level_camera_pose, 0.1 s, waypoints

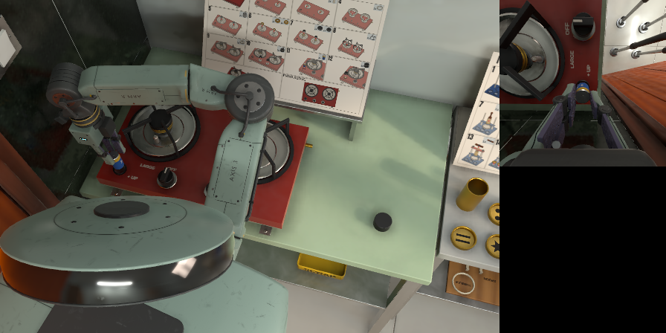R -379 1014 624, 7 100 -2, -28 0 -96, 24. Base. Camera 1918, -4 87 49, 100 5 0
R405754406507600498472500404024 B500500500

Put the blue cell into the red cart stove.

R405754406507600498472500404000 B500499500
